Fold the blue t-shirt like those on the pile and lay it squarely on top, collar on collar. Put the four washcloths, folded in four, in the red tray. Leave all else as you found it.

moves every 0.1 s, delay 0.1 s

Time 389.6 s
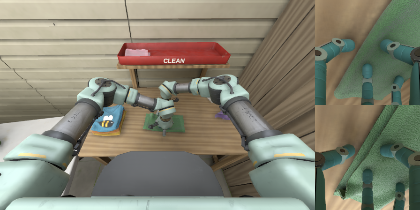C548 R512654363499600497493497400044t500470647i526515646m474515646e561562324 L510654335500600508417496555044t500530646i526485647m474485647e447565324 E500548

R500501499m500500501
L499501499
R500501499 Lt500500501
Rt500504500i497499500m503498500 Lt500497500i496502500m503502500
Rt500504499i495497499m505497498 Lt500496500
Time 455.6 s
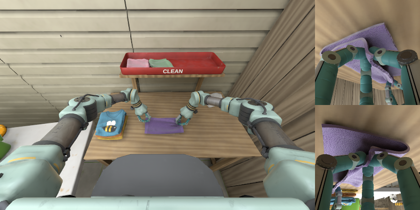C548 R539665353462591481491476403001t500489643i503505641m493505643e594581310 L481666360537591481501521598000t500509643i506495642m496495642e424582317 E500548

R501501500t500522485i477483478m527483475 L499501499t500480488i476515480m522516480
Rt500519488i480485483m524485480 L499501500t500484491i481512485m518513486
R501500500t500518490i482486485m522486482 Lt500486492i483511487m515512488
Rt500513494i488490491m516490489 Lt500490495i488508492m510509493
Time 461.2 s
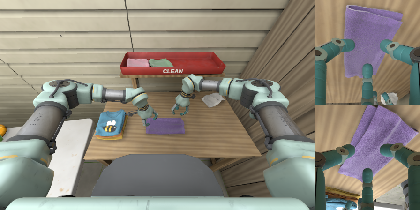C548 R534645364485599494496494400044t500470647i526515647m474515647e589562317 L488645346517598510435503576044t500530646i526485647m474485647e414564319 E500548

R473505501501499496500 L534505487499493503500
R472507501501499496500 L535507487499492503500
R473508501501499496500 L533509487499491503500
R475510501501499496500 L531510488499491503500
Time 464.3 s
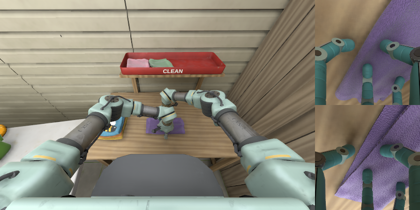C548 R514669366499600496499496400044t500470647i526515646m474515646e556578321 L514670338500600508414496551044t500530646i526485647m474485647e450583319 E500548

R500501499 L499501499
R500501499
Rt500504500i497499501m503499501 Li498501499m501501500
L499502499t500488496i484509493m515509494
Ri497498501m503498501 Lt500477490i471517484m528517484
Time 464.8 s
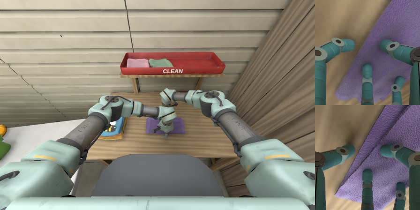C548 R514669366499600496499496400043t500471647i526515646m474515646e556578321 L514670338500600508414496551044t500530646i526485647m474485646e450583319 E500548

Rt500504499i496497499m504498499 Lt500471485i466520477m535520476
Rt500501500i498498500m502498500 Lt500481491i479512487m523513486
R500501499i498498500m502498500 L500500498t500490497i489505496m513505495
Rt500499500 Lt500496500i496501501m506501500
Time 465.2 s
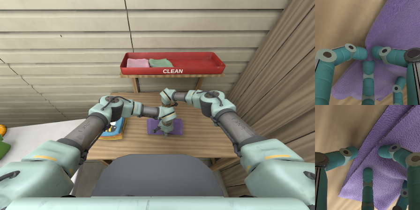C548 R514669366499600496499496400037t500475646i523514646m477514646e556578321 L514671338500600508414496551006t500515641i508497638m490497639e450583319 E500548

Rt500499500 L500501498t500498501i498499502m503499501
Rm502497500 L499502499t500499501i500499502m501499502
Lt500499501i500499502m501498502
Rm502497499 Lt500500501i501498502m500498502
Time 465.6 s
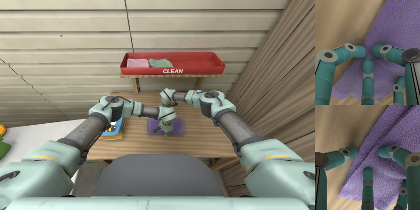C548 R514669366499600496499496400037t500474647i523513647m477514647e556579321 L514670338500600508414496551009t500515644i510495642m489495642e451583319 E500548

Lt500501501i502498502m498498502
R500502499t500501500i498499499m502497499 Lm498498502
R500501499t500509497i489493496m511493496 Lt500504502i504497502m496497503
Rt500503500i497498500m502498500 Lt500506502i506496502m493495503
Rt500507498i491495497m509494497 Lt500507503i506496502m492495503
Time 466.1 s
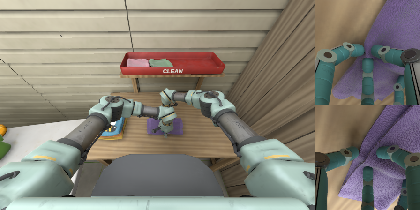C548 R514670366499600496499496400027t500479645i519511645m482512645e556579321 L514670338500600508414496551013t500515644i514492645m489494644e451583320 E500548

Rt500515493i481489489m519488489 L499502498t500507503m492495503
R500501499t500522489i474485483m526484483 Lt500507503m492495503
Rt500525485i469482475m531482475 Lt500500501i495503498m502500500
R500500500t500521487i470483476m529484476 L499502498t500488495i481511490m516508492
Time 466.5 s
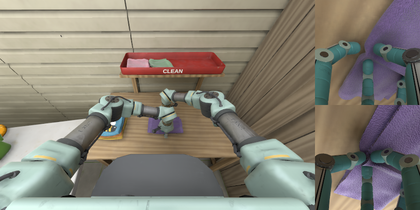C548 R514670366499600496499496400008t500489641i511507642m489505642e556579321 L514670338500600509414496551023t500519645i518490647m484492645e451583320 E500548

Rt500519488i472483477m528485478 Lt500478488i470517479m528515481
R501500500t500517489i473484479m527485480 Lt500475485i471517477m530516477
R501500500t500516491i475485481m525486482 Lt500481489i479512484m524512483
Rt500515491i476485482m524487483 Lt500484491i481510487m521510486
Rt500514492i477486483m523487484 L499502497t500486492i483508489m519509488
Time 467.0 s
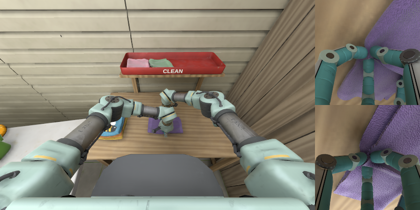C548 R514670366499600496499496400007t500491642i511507643m489506642e556579321 L514670338500600509414496551005t500513643i508496641m490496642e451583319 E500548

Rt500513493i478487485m522488486 Lt500487494i485508491m517508490
Rt500512493i480487486m520489487 Lt500488494i486507492m516507491
R501501500t500511494i481488487m519489488 Lt500489495i487506493m515506492
Rt500519487i471483476m528484477 Lt500480488i478512483m525512482
Rt500522485i469481472m531482473 L499503497t500474482i471516474m531516472
Ri468481472m532482473 Lt500473482i470516473m532516472
R501500500t500522485
L500502497m532516472
Rm532482472
Rt500522484
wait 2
R501497499 L500499497
R501493499500500499500 L500494497
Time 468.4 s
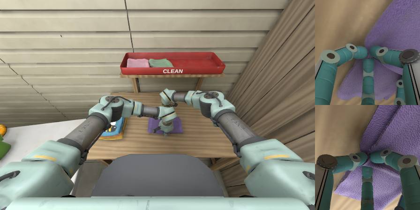C548 R514670366499600496499496400006t500491642i510507643m489506643e556579321 L514670339500600509414496551005t500512644i508496642m490496643e451583319 E500548

R501486499 L499487498
R501479499499500499500i468481471 L499480498499500500500
R501472498 L499473498
R500467497498500500500 L499469498498500500500
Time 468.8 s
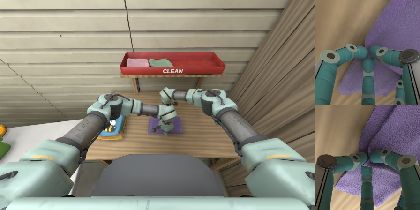C548 R514667365500600495499495400005t500492642i510506643m489505642e557577321 L513667338500600508414496551005t500512644i508496642m490496643e450581320 E500548

R500465496 L499466498
R500464497499501500500 L499465498499501500500
R500464496500502500500t500521485 L498465497500502500500t500474482
R499463496500503500500 L497465495500503500500
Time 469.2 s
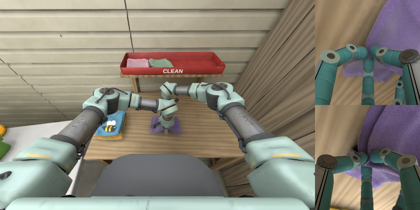C548 R514656364500600494498494400005t500492641i510506643m489504642e560570322 L513656338500600507414497551005t500512644i508496642m490496643e448575322 E500548

R499463495 L497465494
R499464495500503500500 L496465494500503500500
R500465495500504500500 L496466494500503500500
R499465495500505500500 L495466494500505500500
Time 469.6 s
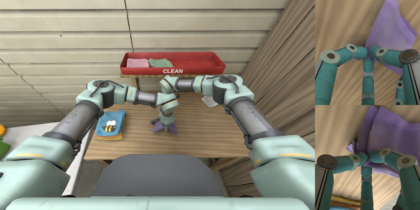C548 R514645363500600494495494400005t500492641i510506643m489504642e564562323 L512645337500600507416496554005t500512644i508496642m490496643e446567323 E500548

R500465494501508500500 L494467494501508500500
R501465493502510500500 L493467493502511501500
R502465493503513500500 L492467493502513501500
R502466492503513500500 L491467493502513501500
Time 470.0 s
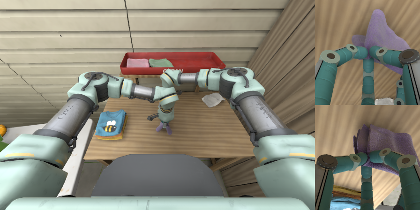C548 R514635361499600495487495401005t500492641i510505643m489504642e567555323 L511635335501600509421495561005t500512644i508496642m490496643e443559324 E500548

R503469492502513500500 L490470494502512500500
R502472493502511500500 L490473495502511500500
R502478494502509500500 L491478495502509500500
R501482495502507500500 L493484496501507500500
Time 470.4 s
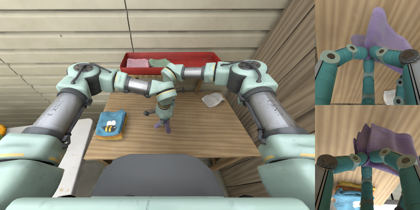C548 R515626359499600498473497404005t500492641i510505643m490505642e572549323 L508626334502599511430493571004t500512644i507496642m490497643e439551325 E500548

L496490497
R501494498
R501497499500501500500 L499497498
hold
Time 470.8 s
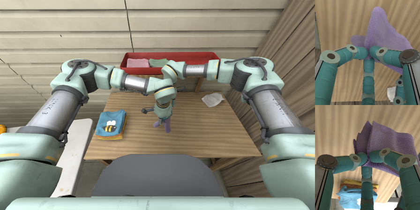C548 R515622359499600499469499405005t500492641i510505643m490505642e573546322 L507623333502599511434493574004t500512644i507496642m490497643e437548325 E500548

hold
hold
hold
hold
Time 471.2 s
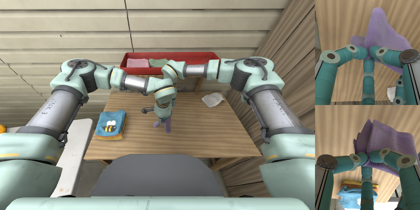C548 R515622358499600499469498405005t500492641i510505643m490505642e573546322 L507623333502599511434493574004t500512644i507496642m490497643e437548325 E500548

hold
hold
hold
hold
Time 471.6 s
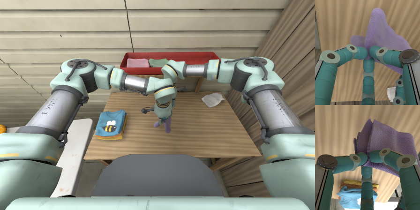C548 R515622358499600499469498405005t500492641i510505643m490505642e573546322 L507623333502599511434493574004t500512644i507496642m490497643e437548325 E500548

hold
hold
hold
hold
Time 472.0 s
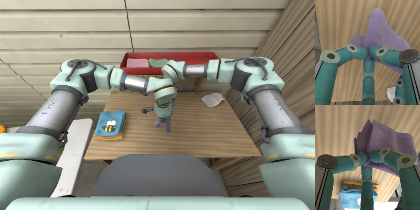C548 R515622358499600499469498405005t500492641i510505643m490505642e573546322 L507623333502599511434493574004t500512644i507496642m490497643e437548325 E500548

R501494498501502500500 L498494499501502501500
R502488496502505501500 L496488499502505501500
R503479494503509501500 L494479498503509501500
R504472491503512502500 L492472498503512501500
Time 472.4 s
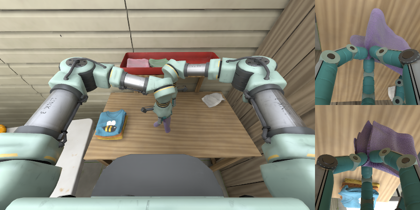C548 R515621358498600500466499406004t500492641i510505643m490505642e574545322 L506621333502599513436492576004t500512644i507496642m490497643e437547324 E500548

R504465488504516502500 L491465498504515502500
R505459487504518502500 L490460498504518502500
R505457487505520502500i468483472 L490457498505520502500
R505457488505520503500 L490456498505520502500
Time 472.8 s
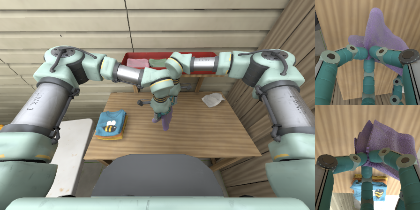C548 R517610355496600505450502413004t500492641i510504643m490505642e580540320 L503610333503599516450487586004t500512644i507496642m489497643e434538323 E500548

R505458489505520503500 L491457499505520502500
R505459490505520503500 L491458499505520503500
R505460491506520503500 L492460500506520504500
R505461492507520504500 L493461500507520505500
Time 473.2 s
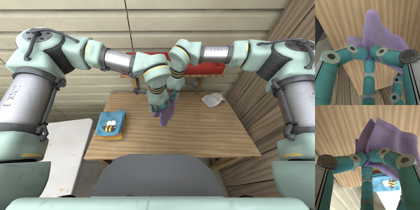C548 R518597352495599512432505427004t500492641i510503643m490505642e585532317 L500597334504598521471481594004t500512644i506496642m489497643e429528321 E500548

R505462492508519505500 L494462502508519505500
R506462493508519505500 L494463505508519505500e494470487
R505463493508518505500 L494464507509518505500e494471486
R505464494508519505500 L494464509509518505500
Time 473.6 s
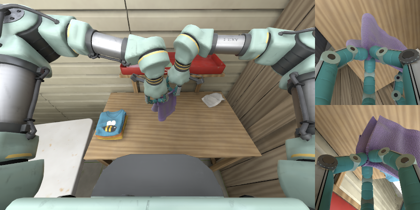C548 R520584350493597521417507444004t500492641i510503643m490505642e589526314 L499585335505596529493472596004t500512644i506496641m489498643e427517317 E500548

R504464494508519505500 L495464511509519505500
R504464496509518505500 L495464513508519505500
R503463497510517506500 L496463514509517506500
R502463499510515507500 L497462515510515505500
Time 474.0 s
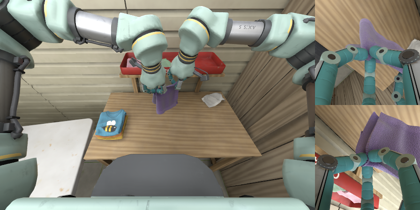C548 R522572349493594533407506465004t500492641i510503643m490505642e593519309 L497572340507592538517462591004t500512644i505496641m488499643e424507311 E500548

R502462501511512507500 L498462516512513505500
R502462504512510508500 L498461518513512505500
R501461509513509508500 L498461521514512505500
R501461513513509508500 L498460523514511505500
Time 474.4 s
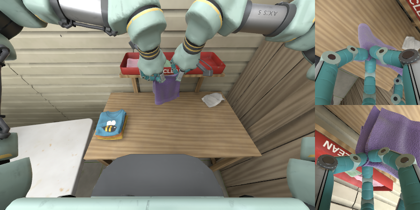C548 R522561351491589544403502477004t500492641i510503643m490506642e594516307 L497561346507588547530453583004t500512644i505496641m488499643e423502308 E500548

R501460517513509508500 L498460526514511504500
R501460518513509508500 L498461528513511504500
R500463519512509507500 L498463528512510504500
R500466518511508506500 L498466526511509504500
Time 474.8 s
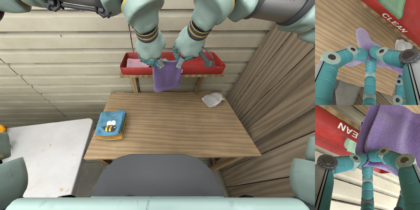C548 R522548357488581558401496486004t500492641i510502643m490506642e596512305 L497549355510580559542443571004t500512644i505496641m488499643e422497304 E500548

R500473515509506505500 L499472521510507503500
R500479511507504504500 L499479515507506502500
R500486506 L499487509
L499493504503502501500
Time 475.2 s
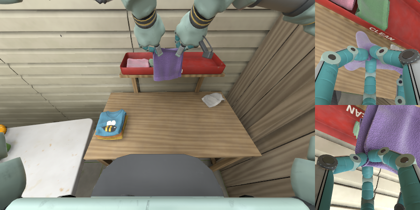C548 R522540362488575566401491492004t500492641i510502643m490506642e595510304 L497540362513575565549438561004t500512644i505496641m488500642e422495302 E500548

hold
L499498499501500500500
hold
Lt500473481
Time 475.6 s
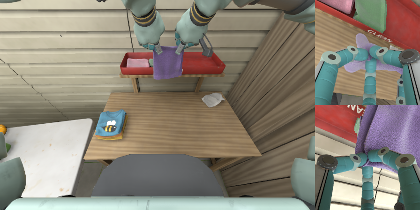C548 R522539363488574566401491493004t500492641i510502643m490506642e595510303 L497539363513574566550437559004t500512644i505496641m488500642e422495302 E500548

B500499500
B500493500
B500481500
B501466500
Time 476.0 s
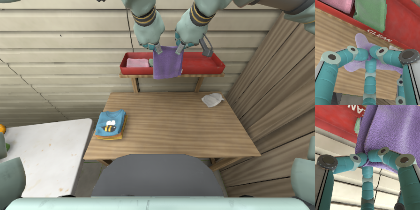C548 R523539363489574566401491493004t500492641i510502643m490506642e596510303 L497539363513574566550437560004t500512644i505496641m488500642e422495302 E500548

B501455500
B501448500
B500447500
B501451500
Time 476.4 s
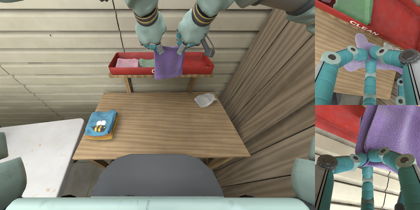C548 R524539363488574566401491493004t500492641i510502643m490506642e593510303 L498539363513574566550438560004t500512644i505496641m488500642e420494302 E500548

R493498498 B501461500
B500475500
B500490500
hold
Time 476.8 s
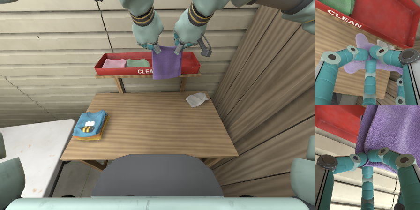C548 R521539363488574566401490492004t500492641i510502643m490506642e590509304 L495539363513574566550438560004t500512644i505496641m488500642e417495301 E500548

hold
hold
hold
hold
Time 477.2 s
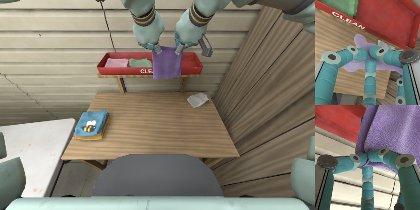C548 R523539363489574566401491493004t500492641i510502643m490506642e596510304 L497539363513574566550437560004t500512644i505496641m488499643e423495302 E500548

hold
hold
hold
hold
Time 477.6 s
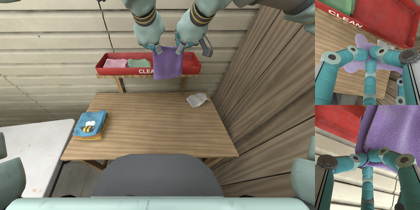C548 R522539363488574566401491493004t500492641i510502643m490506642e594510303 L497539363513574566550437560004t500512644i505496641m488499643e421495302 E500548

hold
L500499498
hold
hold
